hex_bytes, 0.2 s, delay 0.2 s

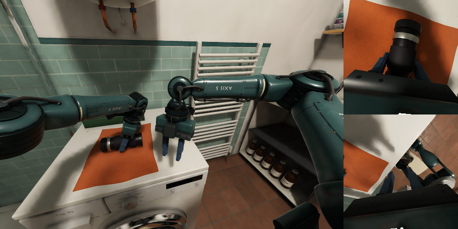R 0 287 265, -10 97 -22, 91 0 -42, 37. L -218 355 391, -42 90 -11, -25 0 97, 62. Base. Camera 386, 0 47 88, 100 0 0

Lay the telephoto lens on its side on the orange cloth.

800800800800800800AA58058068088008008007DA800800800
